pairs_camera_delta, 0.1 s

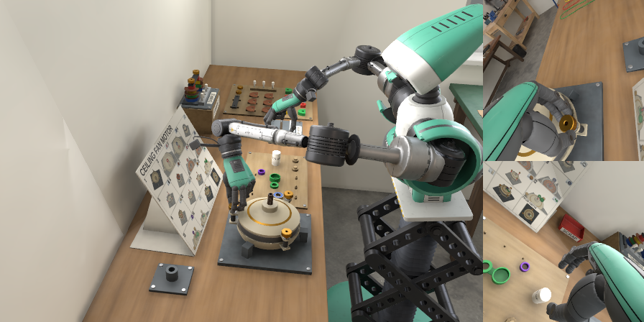R 138 -109 1678, -3 86 51, -100 -7 6, 56, tips 15 11 124, 24 82 125, 7 82 126, -10 40 66, -21 39 60. L -22 125 1371, -4 86 51, -42 -48 77, 19, tips 15 -29 124, 23 -64 126, 6 -62 125, -10 -43 56, -22 -42 50. Base. Camera 926, 3 -85 -52

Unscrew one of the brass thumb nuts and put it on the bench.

R: position x=+0 y=+0 z=+0 grip=+1 thumb thumb_x=+0 thumb_y=+0 thumb_z=+0 index index_x=+0 index_y=+0 index_z=+0 ring ring_x=+0 ring_y=+0 ring_z=-1 little little_x=+0 little_y=+0 little_z=+0 | L: position x=-1 y=-1 z=+0 rotation rx=+0.0 ry=+0.1 rz=+0.0 grip=-15 thumb thumb_x=+2 thumb_y=-17 thumb_z=-5 index index_x=-2 index_y=+11 index_z=-3 middle middle_x=+0 middle_y=+8 middle_z=-3 ring ring_x=+0 ring_y=+0 ring_z=+1 little little_x=+0 little_y=+0 little_z=+0 | base forward=+0 left=+0 turn_left=+0.0
